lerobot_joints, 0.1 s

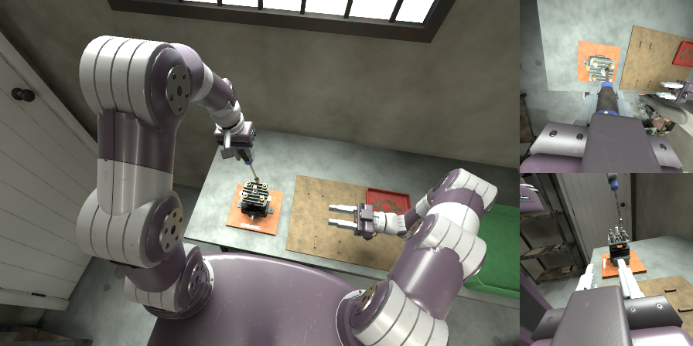R joints 31 84 3 91 -121 -87 1, 373 -152 979, 0 100 -8, 100 0 1, 40. L joints 0 10 23 105 18 39 -16, 428 147 1151, 7 -20 -98, -4 -98 19, 31. Torso joints 855. Base. Camera 12 14 1718, 54 11 -84, 21 -98 0
{"right_j1.pos": 30.7, "right_j2.pos": 84.1, "right_j3.pos": 3.1, "right_j4.pos": 90.7, "right_j5.pos": -120.8, "right_j6.pos": -86.5, "right_j7.pos": 1.3, "right_grip.pos": 43, "left_j1.pos": 0.4, "left_j2.pos": 10.5, "left_j3.pos": 22.6, "left_j4.pos": 105.0, "left_j5.pos": 18.2, "left_j6.pos": 39.3, "left_j7.pos": -16.0, "left_grip.pos": 33, "t1.pos": 854.7, "forward.pos": 0.0, "left.pos": 0.0, "turn_left.pos": 0.0}

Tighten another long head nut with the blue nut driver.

{"right_j1.pos": 30.7, "right_j2.pos": 84.1, "right_j3.pos": 3.1, "right_j4.pos": 90.7, "right_j5.pos": -120.8, "right_j6.pos": -86.5, "right_j7.pos": 1.3, "right_grip.pos": 43, "left_j1.pos": 0.3, "left_j2.pos": 8.8, "left_j3.pos": 23.3, "left_j4.pos": 107.4, "left_j5.pos": 20.7, "left_j6.pos": 36.7, "left_j7.pos": -9.2, "left_grip.pos": 0, "t1.pos": 854.7, "forward.pos": 0.1, "left.pos": -0.1, "turn_left.pos": 0.0}
